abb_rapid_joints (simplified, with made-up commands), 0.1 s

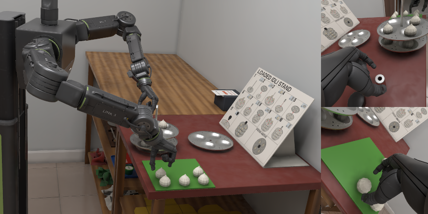R joints 105 76 -125 93 110 -34 -28, 517 -395 50, 0 0 -100, 85 53 0, 33, tips 13 8 104, 13 70 106, 5 36 62, -9 34 55, -18 33 50. L joints 103 45 -129 120 54 -18 79, 441 48 63, -23 -41 -88, -87 49 0, 27, tips 12 -12 104, 13 -66 105, 6 -36 62, -8 -34 56, -18 -32 50. Torso joints 715. Base. Camera 463 -1672 703, 2 94 -33, 100 1 9
T_ROB_R: MoveAbsJ [104.5,75.8,-125.3,93.1,109.9,-33.9,-28.0], v10, fine, tool0;
T_ROB_R: g_MoveTo 32.6;
T_ROB_R: Set_thumb [12.8,8.2,104.4];
T_ROB_R: Set_index [13.0,70.4,105.5];
T_ROB_R: Set_middle [4.8,36.4,62.4];
T_ROB_R: Set_ring [-8.6,33.8,55.2];
T_ROB_R: Set_little [-17.6,32.8,49.9];
T_ROB_L: MoveAbsJ [103.4,44.8,-128.6,119.9,54.2,-17.8,78.5], v10, fine, tool0;
T_ROB_L: g_MoveTo 26.9;
T_ROB_L: Set_thumb [12.4,-11.8,104.2];
T_ROB_L: Set_index [12.9,-66.3,105.1];
T_ROB_L: Set_middle [5.6,-36.2,62.5];
T_ROB_L: Set_ring [-8.2,-33.9,55.6];
T_ROB_L: Set_little [-18.1,-32.3,50.0];
Set_torso [714.9];
Set_base [0.0,0.0,0.0];

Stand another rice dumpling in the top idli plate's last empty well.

T_ROB_R: MoveAbsJ [100.1,74.2,-125.0,91.1,112.5,-30.3,-31.3], v200, fine, tool0;
T_ROB_R: g_MoveTo 27.9;
T_ROB_R: Set_thumb [12.8,12.2,104.4];
T_ROB_R: Set_index [13.0,66.4,105.5];
T_ROB_R: Set_middle [5.2,36.5,62.1];
T_ROB_R: Set_ring [-8.6,33.6,55.2];
T_ROB_R: Set_little [-17.2,32.9,49.9];
T_ROB_L: Set_thumb [12.5,-11.7,104.2];
T_ROB_L: Set_index [12.9,-66.3,105.8];
T_ROB_L: Set_middle [5.6,-36.2,62.0];
T_ROB_L: Set_ring [-8.3,-33.2,55.1];
T_ROB_L: Set_little [-18.0,-32.3,49.9];
